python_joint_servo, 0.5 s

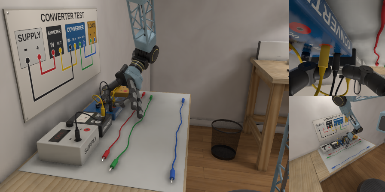R joints -27 90 -36 103 -50 -86 -76, 673 135 56, 32 72 -62, -93 37 -5, 16, tips 0 -21 159, 30 119 161, 0 18 160, -30 119 161. Torso joints 847. Camera 332 932 408, 24 -91 -35, -97 -26 0
arm.servo_j([-0.468, 1.572, -0.626, 1.792, -0.877, -1.502, -1.322])
arm.gripper.move(0.016)
arm.move_thumb(0.000, -0.021, 0.159)
arm.move_index(0.030, 0.119, 0.161)
arm.move_middle(0.000, 0.018, 0.160)
arm.move_ring(-0.030, 0.119, 0.161)
torso.move(0.847)

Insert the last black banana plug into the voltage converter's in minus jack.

arm.servo_j([-0.465, 1.557, -0.637, 1.815, -0.893, -1.515, -1.323])
arm.gripper.move(0.020)
arm.move_thumb(0.000, -0.023, 0.158)
arm.move_index(0.030, 0.125, 0.157)
arm.move_middle(0.000, 0.021, 0.160)
arm.move_ring(-0.030, 0.124, 0.157)
